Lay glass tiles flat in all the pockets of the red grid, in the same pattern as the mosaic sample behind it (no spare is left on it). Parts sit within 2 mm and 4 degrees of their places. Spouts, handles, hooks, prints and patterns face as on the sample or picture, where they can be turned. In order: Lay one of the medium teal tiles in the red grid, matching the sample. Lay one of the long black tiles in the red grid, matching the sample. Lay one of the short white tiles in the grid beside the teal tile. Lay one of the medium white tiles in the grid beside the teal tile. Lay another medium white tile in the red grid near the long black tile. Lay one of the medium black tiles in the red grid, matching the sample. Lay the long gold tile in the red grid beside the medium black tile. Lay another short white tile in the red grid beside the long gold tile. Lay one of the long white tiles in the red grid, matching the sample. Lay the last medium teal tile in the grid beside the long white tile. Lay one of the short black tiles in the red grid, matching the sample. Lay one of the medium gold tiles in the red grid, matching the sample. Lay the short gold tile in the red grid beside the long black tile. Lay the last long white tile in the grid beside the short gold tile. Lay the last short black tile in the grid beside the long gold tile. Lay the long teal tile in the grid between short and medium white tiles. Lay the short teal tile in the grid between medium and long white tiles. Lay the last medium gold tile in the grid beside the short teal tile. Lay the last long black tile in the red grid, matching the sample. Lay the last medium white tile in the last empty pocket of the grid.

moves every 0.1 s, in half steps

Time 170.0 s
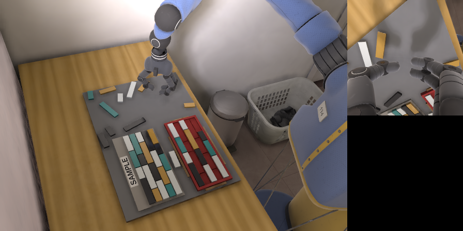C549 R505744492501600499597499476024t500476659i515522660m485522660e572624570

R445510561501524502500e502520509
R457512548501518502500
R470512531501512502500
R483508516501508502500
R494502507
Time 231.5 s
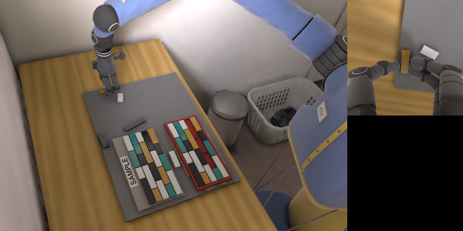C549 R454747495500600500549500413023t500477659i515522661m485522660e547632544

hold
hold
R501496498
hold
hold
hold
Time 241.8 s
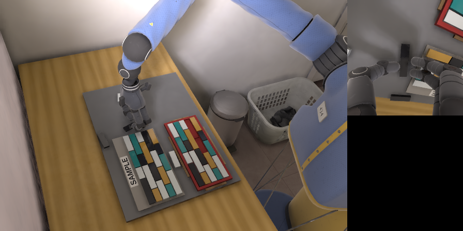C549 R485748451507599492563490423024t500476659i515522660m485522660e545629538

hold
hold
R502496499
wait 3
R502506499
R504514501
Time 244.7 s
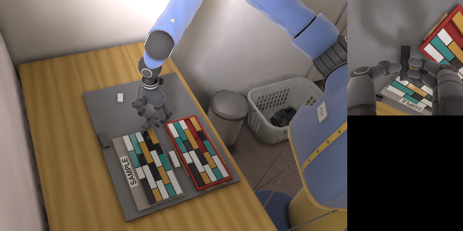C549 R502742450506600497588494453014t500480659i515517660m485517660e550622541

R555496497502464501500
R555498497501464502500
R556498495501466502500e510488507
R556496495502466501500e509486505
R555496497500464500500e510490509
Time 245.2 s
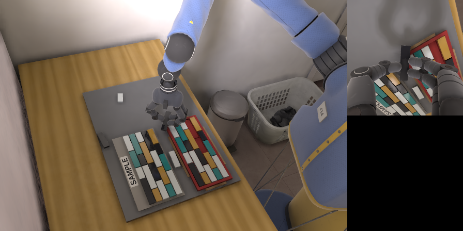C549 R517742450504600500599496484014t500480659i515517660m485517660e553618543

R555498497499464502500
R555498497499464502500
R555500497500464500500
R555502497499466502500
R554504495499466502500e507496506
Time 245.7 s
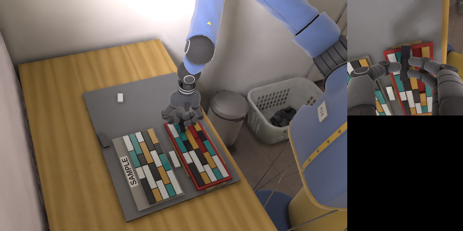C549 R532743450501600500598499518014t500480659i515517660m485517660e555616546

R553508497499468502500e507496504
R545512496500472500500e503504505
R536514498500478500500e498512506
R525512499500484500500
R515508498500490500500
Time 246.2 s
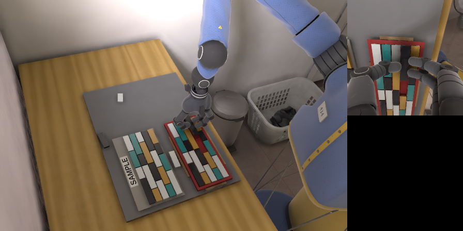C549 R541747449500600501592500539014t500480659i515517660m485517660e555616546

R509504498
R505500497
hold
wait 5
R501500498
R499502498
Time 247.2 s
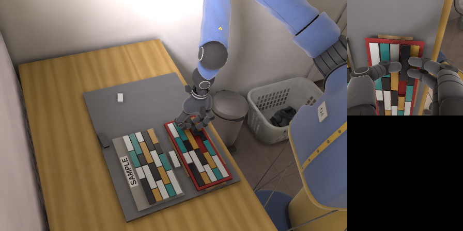C549 R542747449500600501592500540014t500480659i515517660m485517660e555616546

R499504496
R501504496
R502504499
hold
R502500499
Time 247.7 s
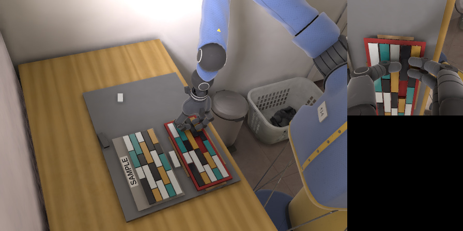C549 R541749449500600501592499540014t500480659i515517660m485517660e554617545

hold
hold
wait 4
Rt500502499i500498499m500498499
Rt500499500i500499500m500499500
Rt500498500i500502500m500502500
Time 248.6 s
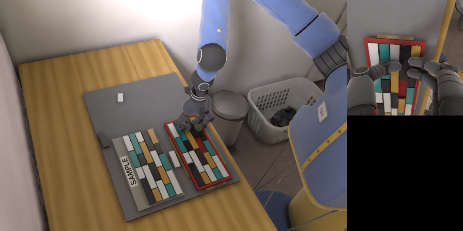C549 R541749449500600501592500540014t500480659i515516660m485516660e554618545

Rt500498500i500503500m500503500
Rt500499500
hold
R502492499t500494500i500508500m500508500
R502484499t500486500i500515500m500515500
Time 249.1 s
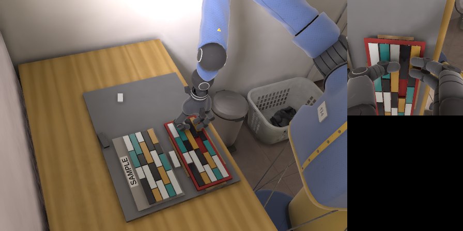C549 R541748449500600501592500540025t500475659i515523660m485523660e554617545

R502476494500498500500
R499468489500492500500
R496472484501484498500
R492484477502478499500
R490492470503470497500e485488466
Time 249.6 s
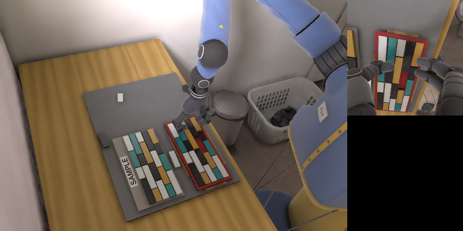C549 R540743445501600501585498552047t500464659i515534661m485534660e554614543

R489496468503466497500e482488461
R489498466503464497500e480492461
R489498466503462497500e479496458
R489498466502462499500e481496459
R487498465502464499500e481494457
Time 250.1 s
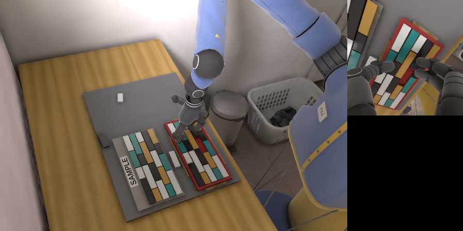C549 R536743437503600505562494578047t500464659i515534661m485534660e549610530

R490498464503464497500e482492455
R490498464503462497500
R489496466502462499500
R489496466502464499500
R489498466504464499500
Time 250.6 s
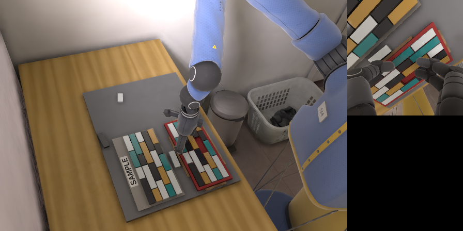C549 R533743427503600509531490595047t500464659i515534661m485534660e545608516

R490498464504464499500
R490498464504462501500e490490447
R491498466504462501500e494486450
R489498466504464501500e494490450
R489502466504464501500e491494452
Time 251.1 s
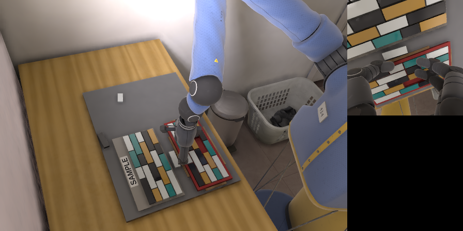C549 R529743419500599514499486599047t500464659i515534661m485534660e542604501

R491506466504464501500e491498454
R491510468504466501500e492500456
R491512472504470501500
R494514477502476501500
R497512482500484500500
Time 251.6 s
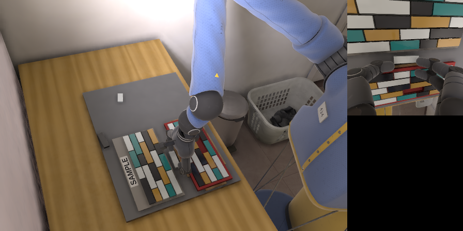C549 R526747411495599516468483593047t500464659i515534661m485534660e540604489

R498508491500492500500
R501504496499496502500
hold
hold
hold
R501498496
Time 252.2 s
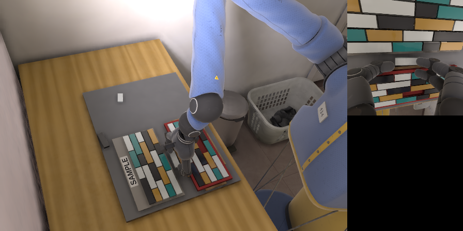C549 R526748410494599516466483592047t500464659i515534661m485534660e539604488

hold
hold
hold
R502502499502498501500
R501508498502498499500
R501510496
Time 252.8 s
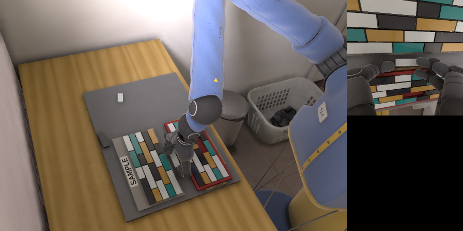C549 R526749410494598517465483592047t500464659i515534661m485534660e539605487

R501506498
R502502501
R502500501
R501498502
R498498508
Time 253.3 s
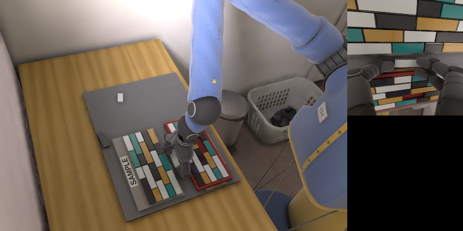C549 R526750411494598516465483592047t500464659i515534661m485534660e538606487

R491498516500498500500
R487498523500496500500
R484498535500496500500
R481496544500496500500e509498542
R480496546499496502500e510496543
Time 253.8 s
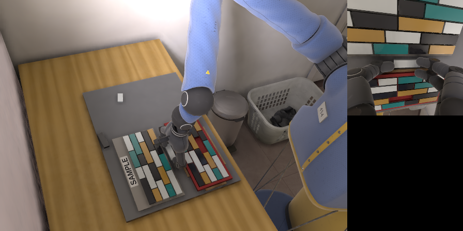C549 R521750420494599516462483591047t500464659i515534661m485534660e540606495

R480498546499496502500e509500542
R480498546
R480498546
R480498546
R480496546
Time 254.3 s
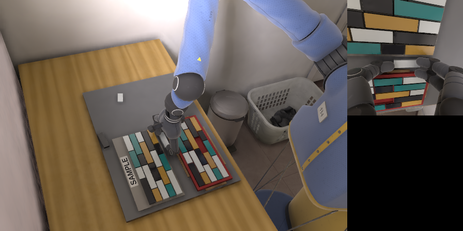C549 R515750434493599515461483590047t500464659i515534661m485534660e543606507

R480496546
R480496548
R480498546e511502534
R480498546
R484496541
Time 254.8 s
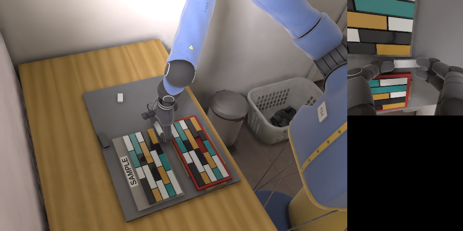C549 R509750447493599515461483590047t500464659i515534661m485534660e546606518

R488496534e504522537
R491498522e498532535
R494498513e496530528
R498496506e496518513
hold
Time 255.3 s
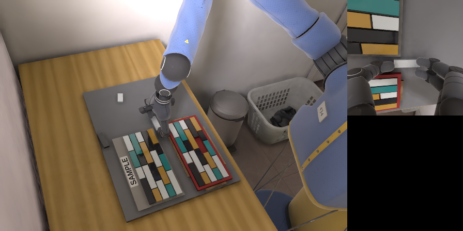C549 R507750452493599516461483590047t500464659i515534661m485534660e547610526

hold
hold
hold
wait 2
R501490498t500508500i500493500m500492500
R501480498t500511500i500489500m500489500
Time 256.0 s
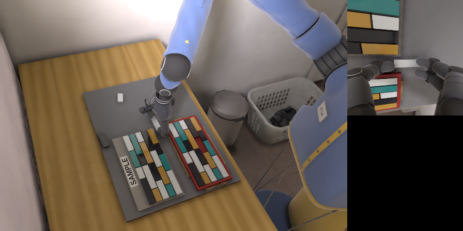C549 R507750452493599516461483590045t500466659i515533661m485533660e547610526

R502470499500504500500t500507500i500494500m500494500
R502466499501512498500t500503500i500494500m500494500
R500472500498520499500t500502500
R499484502496528499500
R499492504496534499500t500498499i500499499
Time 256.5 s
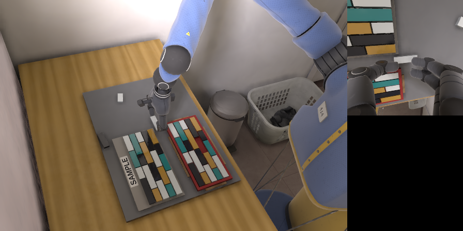C549 R507743452495599515471484594027t500474659i515523661m485523660e549608528

R499496502498536499500t500501499i500498499m500498499
R499496502498538499500t500502500i500499500m500500499
R499496502496540501500t500502500i500499500m500499499e501514517
R501498502496540501500t500501500i500501500m500501500
R501498502496538501500
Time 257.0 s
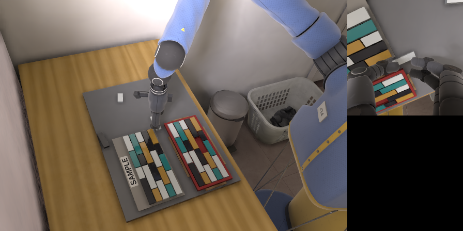C549 R506743454501599512510488599024t500475658i515522660m485522660e549611532

R499498502496538501500
R499498504496538501500
R501498504498538501500
R501496502498538501500
R499496502497538503500e506512521
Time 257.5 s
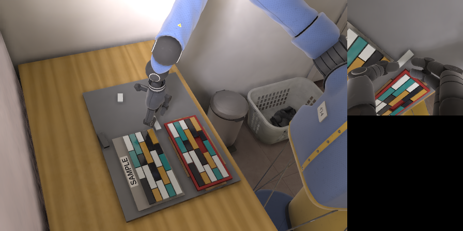C549 R506743455504600507545492589025t500476658i515523660m485522660e550616537

R499498502497538503500
R501498502497538503500
R501498502497538503500
R501500504497538503500
R501502504497536503500
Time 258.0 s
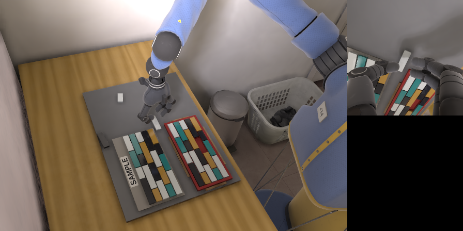C549 R505743456503600503574496567025t500476658i515523660m485522660e552619543

R499506502497534503500e503516518
R502510501497534503500
R502514501499528502500
R502516501499520502500
R500510500499514502500
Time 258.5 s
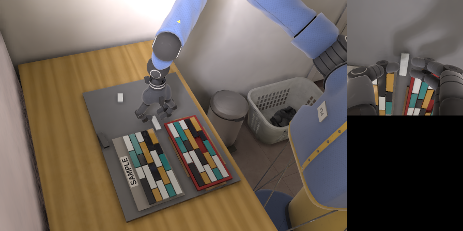C549 R505747457501600500590499544025t500476658i515523660m485522660e552624546

R502504499
hold
hold
hold
hold
R502498499500502500500
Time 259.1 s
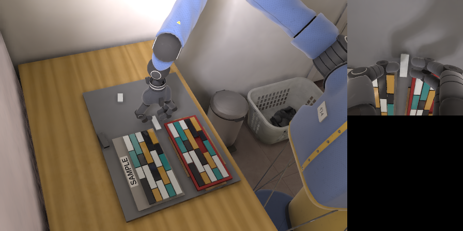C549 R505748457500600500591500541025t500476658i515523660m485522660e552624547

hold
hold
R501498498
hold
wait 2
R501506498
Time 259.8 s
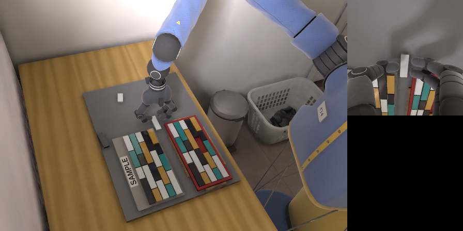C549 R505748457501600500591499540025t500476658i515523660m485522660e552625547

R500512500
R500514500
R501510498t500504500i500496500m500496500
R502506499t500505500i500495500
Ri500495500m500495500
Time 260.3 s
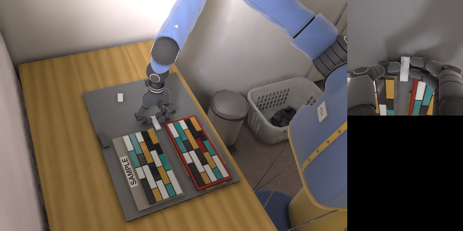C549 R504752457501600500591499540017t500479658i515519660m485519660e551627547

R502498499t500503500i500495500m500495500
Rt500503500i500495500m500496500
Rt500498500i500499500m500501500
Rt500501499i500499499m500499499
Rt500502498m500498499
R502490499i500499499m500498499
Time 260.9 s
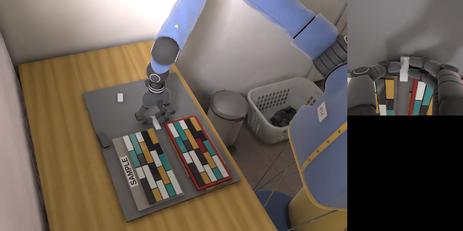C549 R504752457501600500591499540014t500480658i515517660m485517660e551627547

R505480497t500503499i500497499m500497499
R513470491e508482500
R528466483t500504499i500496499m500496499
R548466472t500505498
R565472463
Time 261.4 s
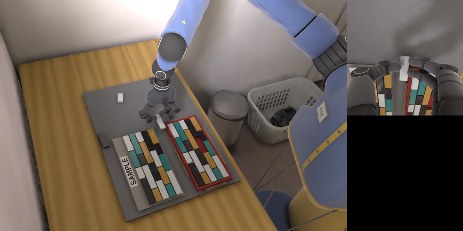C549 R510745454500600500591500540014t500480659i515516660m485516660e553622546

R577480456
R585488452e494488484
R587496450e490490478
R587502450500500500500e486496477
R582508453e483502474
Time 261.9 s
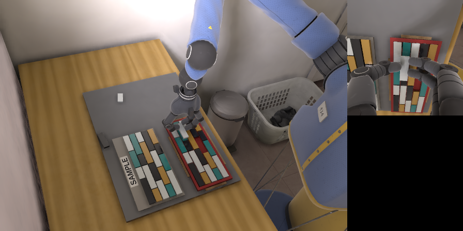C549 R532743442499600500592501540014t500480659i515516660m485516660e551618541

R577510458e481506472
R564514465e481510474
R550516473e483512478
R532512482
R518506489
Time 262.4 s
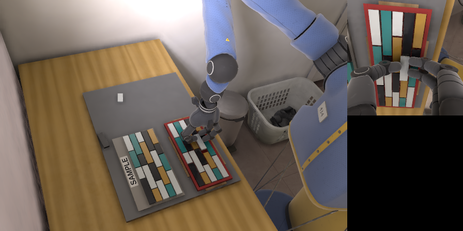C549 R547747434500600500592500540014t500480659i515516660m485516660e546619532

hold
R503498497
hold
hold
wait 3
R504498495
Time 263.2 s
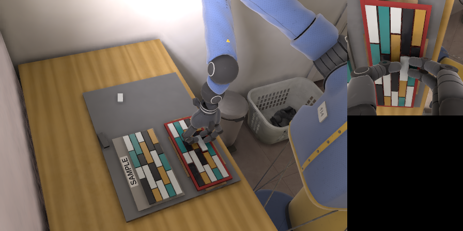C549 R548747433500600500592500540014t500480659i515516660m485516660e545620532

R504500493500502500500
R504502493
R504502495
R503504497
R502504499
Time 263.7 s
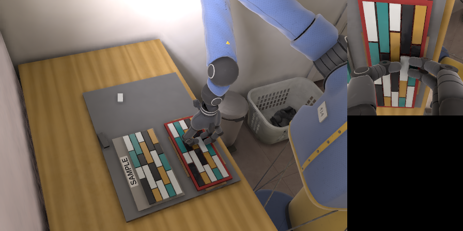C549 R549749432500600500592500540014t500480659i515516660m485516660e545621531

hold
R502500499
hold
hold
R501498498
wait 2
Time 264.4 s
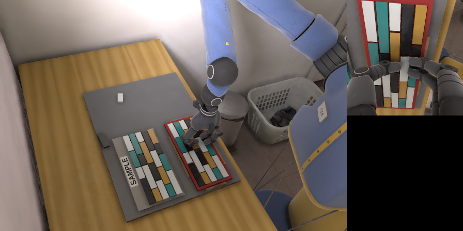C549 R549749432500600500592500540014t500480659i515516660m485516660e544621531

hold
hold
hold
hold
R502498501
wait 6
Rt500502499i500498499m500498499
Rt500501500i500499500m500499500
Rt500498500i500502500m500502500
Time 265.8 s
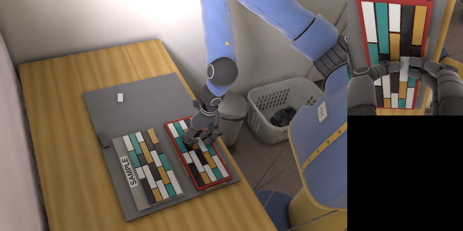C549 R548749432500600500592500540014t500480659i515516661m485516660e544621531

hold
Ri500503500m500503500
Rt500500499
R501494498t500497500i500505500m500504500
R502486499
R499476502t500493500i500507500m500507500
